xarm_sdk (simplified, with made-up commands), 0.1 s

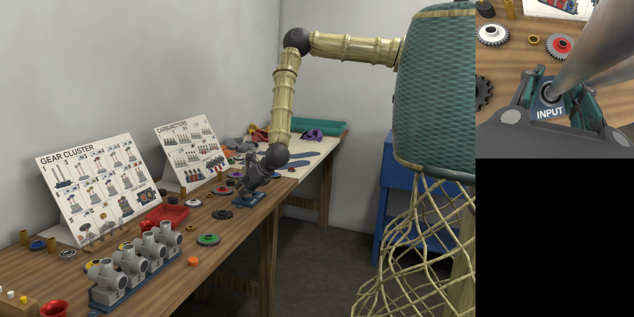R 701 54 63, 64 -28 -72, -40 -92 0, 46. Base. Camera 150 1389 601, 39 -88 -28, -91 -41 2
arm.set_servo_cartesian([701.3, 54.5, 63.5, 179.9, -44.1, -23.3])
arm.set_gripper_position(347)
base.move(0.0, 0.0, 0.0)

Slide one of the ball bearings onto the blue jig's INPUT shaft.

arm.set_servo_cartesian([701.5, 54.4, 60.3, 180.0, -44.0, -23.3])
arm.set_gripper_position(425)
